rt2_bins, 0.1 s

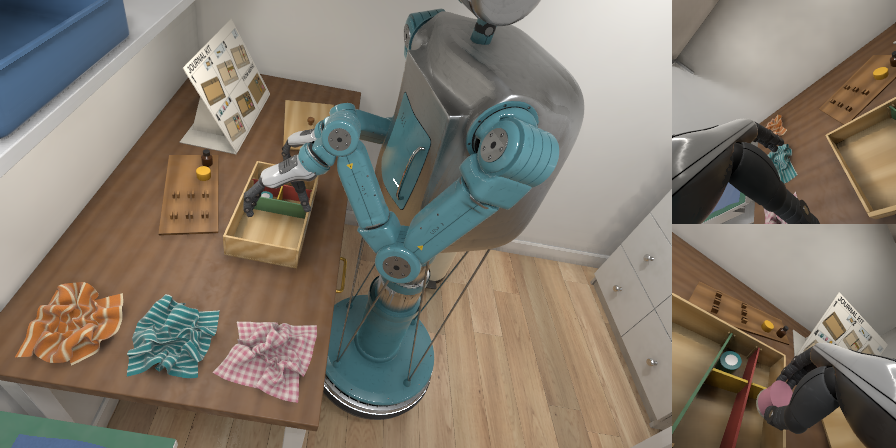R 326 -218 112, 4 -3 -100, 79 -61 5, 33, tips 15 23 124, 21 71 125, 4 72 125. L 400 93 244, -1 0 -100, -100 0 1, 96, tips 15 12 123, 21 -106 124, 4 -106 125. Base. Camera 465 742 853, -20 -69 -70, -98 15 14

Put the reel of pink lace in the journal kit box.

0 127 129 120 128 128 128 206 128 128 128 128 128 128 128 128 128 128 128 128 128 128 128 0 128 128 128 128 128 128 128 128 128 128 128 128
